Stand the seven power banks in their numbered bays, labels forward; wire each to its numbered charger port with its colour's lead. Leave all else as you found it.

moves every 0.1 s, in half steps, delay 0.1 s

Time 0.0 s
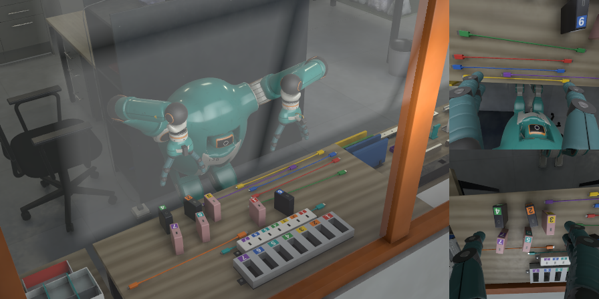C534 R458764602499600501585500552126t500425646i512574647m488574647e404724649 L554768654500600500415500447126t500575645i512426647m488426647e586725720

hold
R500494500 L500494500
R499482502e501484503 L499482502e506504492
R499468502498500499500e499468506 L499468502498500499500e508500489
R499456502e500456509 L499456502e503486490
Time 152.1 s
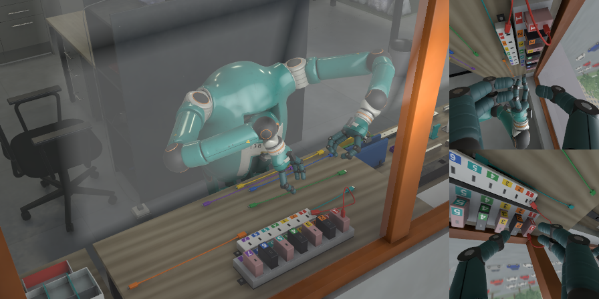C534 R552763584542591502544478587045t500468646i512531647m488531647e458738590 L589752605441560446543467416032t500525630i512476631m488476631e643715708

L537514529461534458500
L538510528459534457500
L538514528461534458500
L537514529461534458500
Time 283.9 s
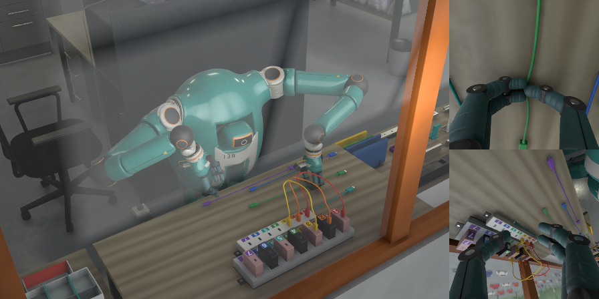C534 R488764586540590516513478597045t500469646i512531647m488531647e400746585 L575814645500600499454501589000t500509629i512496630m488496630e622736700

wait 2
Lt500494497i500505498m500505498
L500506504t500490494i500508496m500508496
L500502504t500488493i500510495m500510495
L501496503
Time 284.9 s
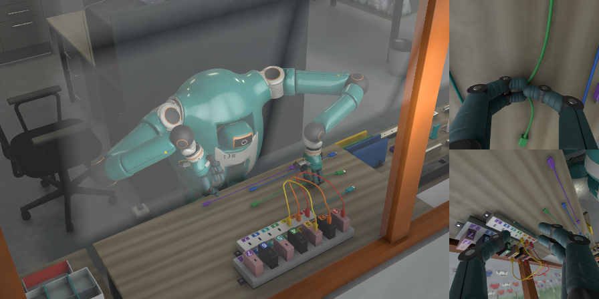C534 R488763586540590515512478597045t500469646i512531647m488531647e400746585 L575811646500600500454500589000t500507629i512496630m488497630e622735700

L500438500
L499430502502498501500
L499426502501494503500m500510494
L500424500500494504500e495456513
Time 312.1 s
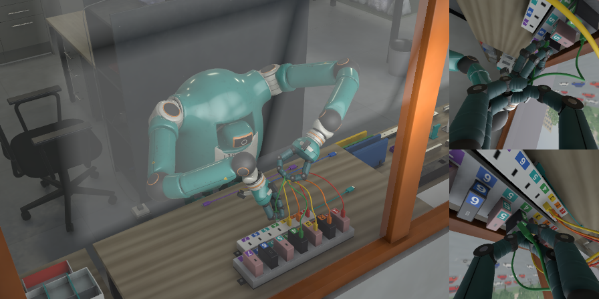C534 R536776562545589507518483597000t500495641i512511646m488496642e444755574 L541749573434554448573529438000t500507629i512496630m488497630e605708673

Lt500522501i500477501m500476501
Lt500514501
Lt500506500i500493500m500494500
Lt500501500i500499500
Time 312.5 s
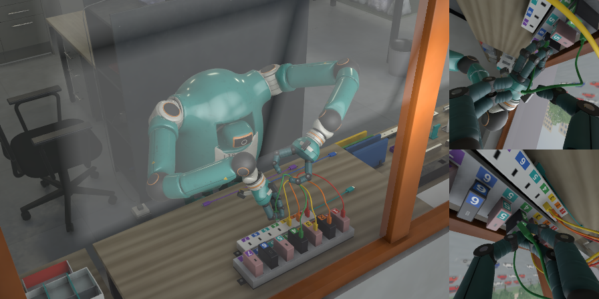C534 R536776562545589507518483597000t500495641i512511646m488496641e444755574 L541749573434554448573529438037t500527630i512474630m488474630e605708673

hold
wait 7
L503498504
R496502503502504501500 L511490510
R491502504503510499500 L520482514
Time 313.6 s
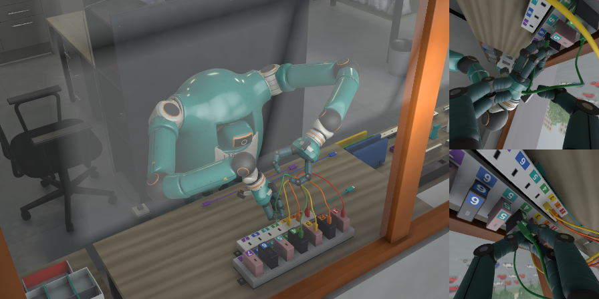C534 R536776561545589507518483597000t500495641i512511646m488496641e444755574 L541749573434554448573529438036t500527630i512474630m488474630e605708673

R483504507505520498500 L529476523
R475506510508528497500 L534472531499504497500
R467508512511538496500 L530472533497512492500
R460510513511546496500 L524478532496522487500
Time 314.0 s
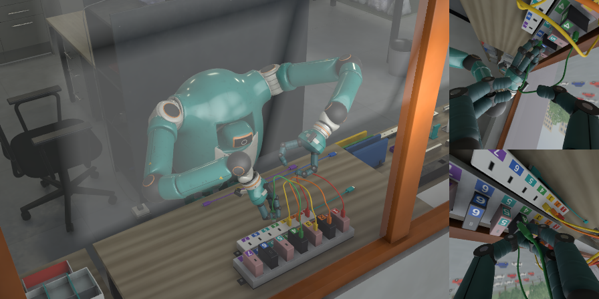C534 R532777563546589505531479593000t500495641i512511646m488496641e439757575 L547744578434555448572528437036t500527630i512474630m488474630e608706679

R460510513512548495500 L513486531493534479500
R461512514513548496500 L507496530491544473500
R470518512515548496500 L501498530490550470500
R480524508513550496500 L498498530489552468500
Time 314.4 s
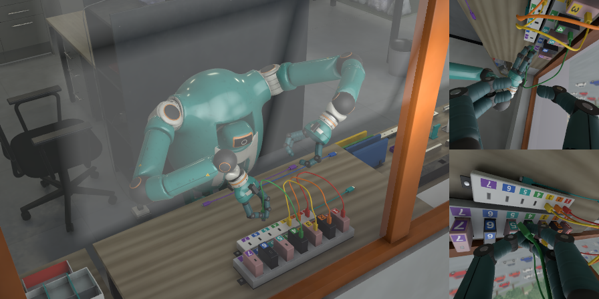C534 R523779566549587494564469570000t500495641i512511646m488496641e427761577 L550741587432564464555512417036t500527630i512474630m488474630e607706679

R495530506513550497500 L496498530489554468500e476482477
R504536504513548497500 L495498531489554468500
R510542503513548496500 L496498530489552468500
R513542502513548496500 L496498530488550470500
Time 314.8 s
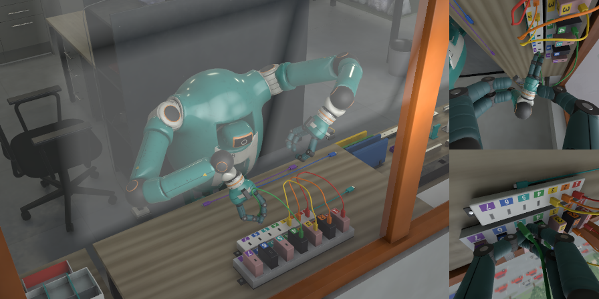C534 R522787567547587484584462539000t500495641i512511646m488496641e426766579 L550740594439578485518495402036t500527630i512474630m488474630e602702674

R518538505511544496500 L495498527491546473500
R524534510508538497500 L496500525492540476500
R534524517506526496500 L498500517496528482500
R541516525505516498500 L499500511496516489500
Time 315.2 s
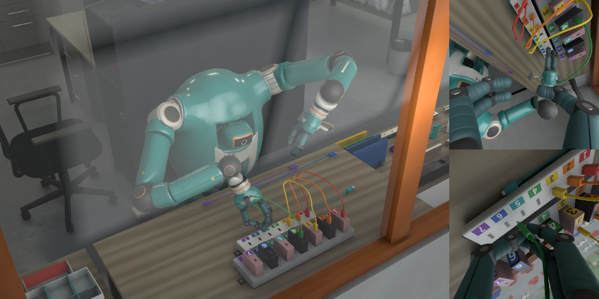C534 R526794568544587477590458511000t500495641i512511646m488496641e431771580 L549740599451587496486488402036t500527630i512474630m488474630e600700672

R545510527 L500500504498508495500
R543506526500502500500
R530504520
R519504512
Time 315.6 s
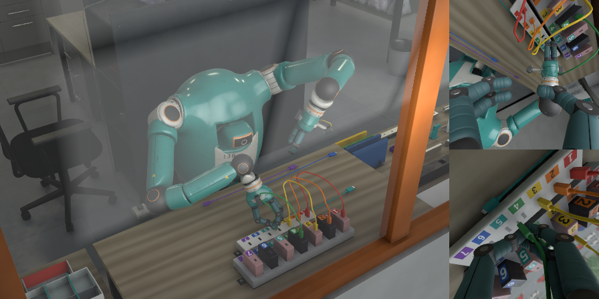C534 R535796574542587476590457503000t500495641i512511646m488495641e441774581 L549740601456590499477488403036t500527630i512474630m488474630e598699671

hold
R502500501
hold
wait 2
R498502499503498499500
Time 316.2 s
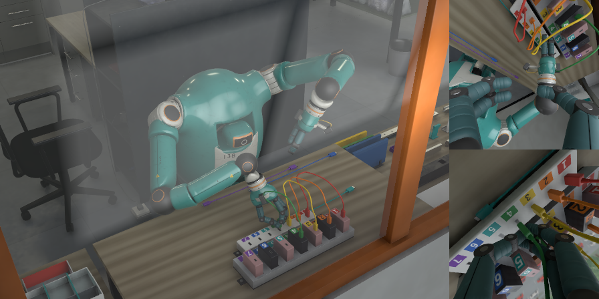C534 R537797575543587475590457503000t500495641i512511646m488495641e444775581 L549740601456590499478488403036t500527630i512474630m488474630e598699671

R498504499504498497500
R499504497504498497500
R499506497
R501508498501500498500
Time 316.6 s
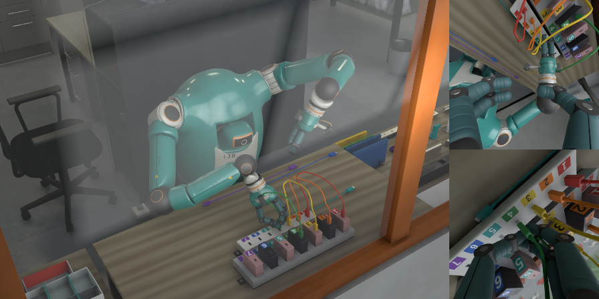C534 R537798575544587478589455504000t500495641i512511646m488495641e442775581 L549740601456590499478488403036t500527630i512474630m488474630e598699671

R500508500
R500506500
R500506500
R500506500
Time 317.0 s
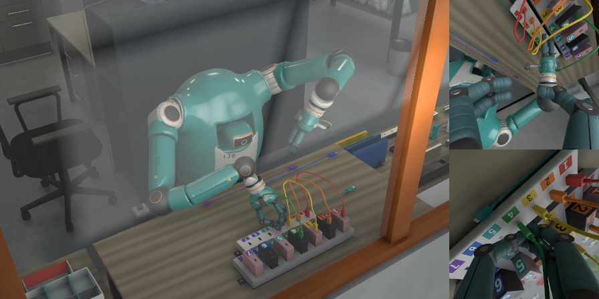C534 R537799575545587478589455504000t500495641i512511646m488495641e442776582 L549740601456590499478488403036t500527630i512474630m488474630e598699671

hold
hold
R500508500
R500514500501500498500
R498520499
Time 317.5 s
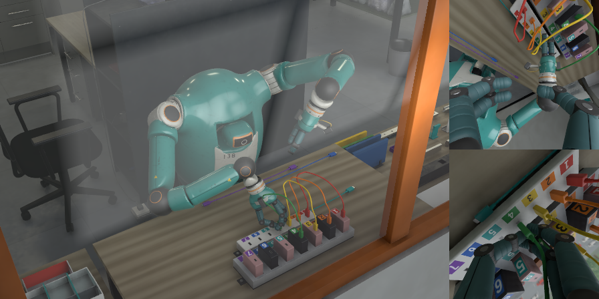C534 R537800575546586478589454503000t500496641i512512646m488495641e441777582 L549740601456590499478488403036t500527630i512474630m488474630e598699671

R498524499503498499500
R497530501504498497500
R498530499504500497500
R500532500t500526482m500483488
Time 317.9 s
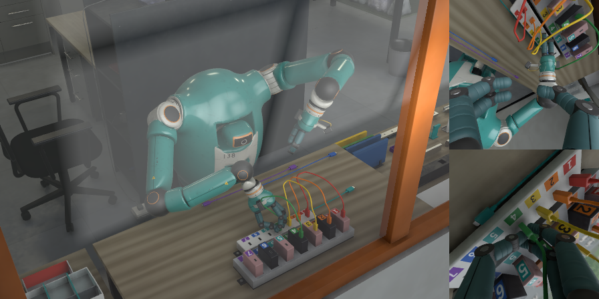C534 R537801575549585479587451504000t500498639i512513646m488494640e439778583 L549740601456590499478488403036t500527630i512474630m488474630e598699671

R502534501504500502500
hold
hold
Rt500521485i500464481m500485491
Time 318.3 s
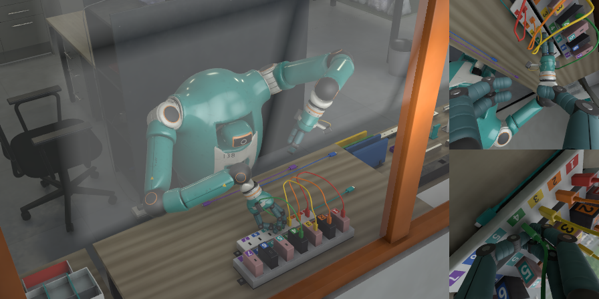C534 R536802575550585480587450503000t500501638i512516647m488492639e438779584 L549741601456590499478488403036t500527630i512474630m488474630e598699671

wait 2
R506524501 L504500502498504499500t500491500i500508500m500508500
R506522501 L505502507498510495500t500498499i500501500m500501500
R506516501 L511506514496518489500t500494498i500504499m500504499
R506512501 L511508523493528483500t500498500i500505500m500505500
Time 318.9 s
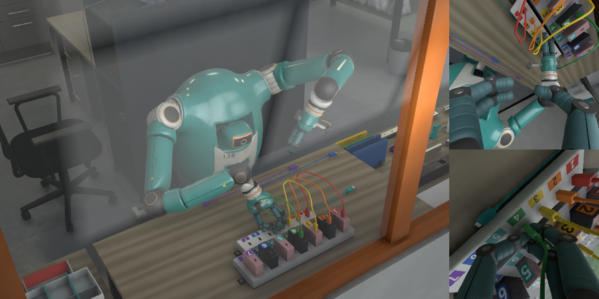C534 R536802575549585480587450503000t500501637i512516647m488491639e438779583 L549741602457590500474487404028t500523630i512478630m488478630e599699672

R505506503 L512510533491538478500i500504500m500505500
R505502503i500465481 L515514541491544473500t500498501i500504501m500504501
R505502503t500512492i500474487m500496496 L516518544490548470500t500497500i500504500m500504500e502482519
R504500502t500493503i500492496m500516505 L516518544490550470500t500497500e503480524
